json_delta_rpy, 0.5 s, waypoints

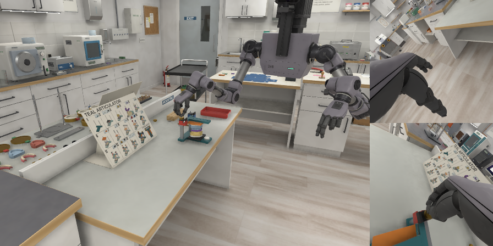R 624 -337 174, 2 -1 -100, 91 -42 2, 0, tips 16 44 121, 21 55 124, 5 55 123, -12 42 57, -28 40 52. L 470 360 214, 0 0 -100, -98 17 0, 96, tips 15 10 124, 26 -103 125, 5 -104 125, -11 -40 66, -27 -37 59. Base. Camera 1635 517 650, -72 -59 -37, -64 77 0

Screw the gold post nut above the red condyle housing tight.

{"right": {"position": {"x": 0.6, "y": -0.2, "z": 19.1}, "rotation": {"roll": 0.0, "pitch": 0.2, "yaw": 0.3}, "grip": 0.11, "thumb": {"thumb_x": -1.0, "thumb_y": -10.0, "thumb_z": 3.0}, "index": {"index_x": 0.0, "index_y": 5.0, "index_z": 1.0}, "middle": {"middle_x": 0.0, "middle_y": 4.0, "middle_z": 2.0}, "ring": {"ring_x": 0.3, "ring_y": -2.2, "ring_z": 9.2}, "little": {"little_x": 0.7, "little_y": -2.9, "little_z": 8.0}}, "left": {"position": {"x": -0.1, "y": -0.2, "z": -0.1}, "thumb": {"thumb_x": 0.1, "thumb_y": 0.1, "thumb_z": 0.1}, "index": {"index_x": 0.1, "index_y": 0.0, "index_z": 0.0}, "middle": {"middle_x": 0.0, "middle_y": -0.5, "middle_z": 0.0}, "ring": {"ring_x": -0.1, "ring_y": 0.0, "ring_z": 0.1}, "little": {"little_x": -0.4, "little_y": -0.4, "little_z": -0.4}}, "base": {"forward": 0.2, "left": 0.0, "turn_left": 0.0}}
